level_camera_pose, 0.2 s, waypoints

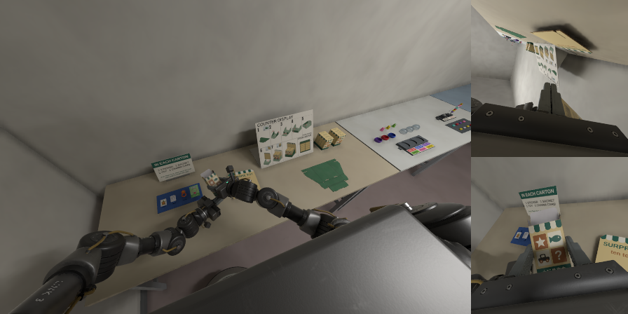R -97 652 401, -67 55 51, 67 14 73, 61. L -58 707 368, 67 11 73, -74 10 66, 0. Base. Camera 1635, 0 75 66, 100 0 0
R476663350433555551567514573061 L486677342567511573426510566000 B500500500

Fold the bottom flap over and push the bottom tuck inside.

R476663350433555551567514573058 L483677344567511573426510566009
